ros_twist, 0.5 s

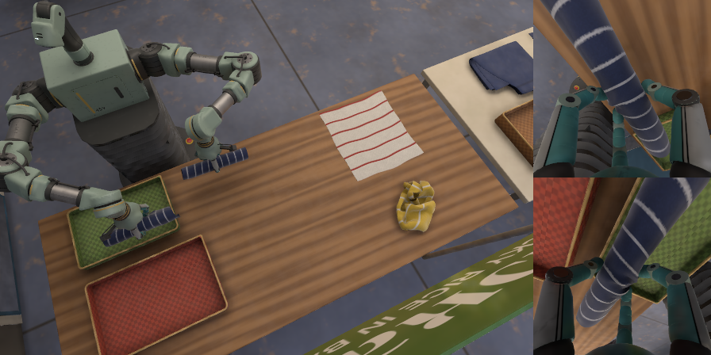R 567 -46 138, 0 0 -100, -100 0 0, 47, tips 0 -38 148, 21 19 144, -20 20 145. L 445 275 136, 3 0 -100, 100 0 3, 45, tips 0 39 148, 19 -18 145, -19 -18 144. Base. Camera 978 254 1203, -34 16 -93, 41 91 1

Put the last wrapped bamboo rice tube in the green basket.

right_twist: {linear: {x: 0.000, y: 0.000, z: 0.000}, angular: {x: 0.00, y: 0.00, z: 0.00}}
right_gripper: {position: 0.032}
right_thumb: {thumb_x: 0.000, thumb_y: 0.000, thumb_z: 0.000}
right_index: {index_x: 0.000, index_y: 0.000, index_z: 0.000}
right_middle: {middle_x: 0.000, middle_y: 0.000, middle_z: 0.000}
left_twist: {linear: {x: 0.000, y: 0.000, z: 0.000}, angular: {x: 0.00, y: 0.00, z: 0.00}}
left_gripper: {position: 0.030}
left_thumb: {thumb_x: 0.000, thumb_y: 0.000, thumb_z: 0.000}
left_index: {index_x: 0.000, index_y: 0.000, index_z: 0.000}
left_middle: {middle_x: 0.000, middle_y: 0.000, middle_z: 0.000}
cmd_vel: {linear: {x: -0.007, y: -0.041}, angular: {z: 0.003}}
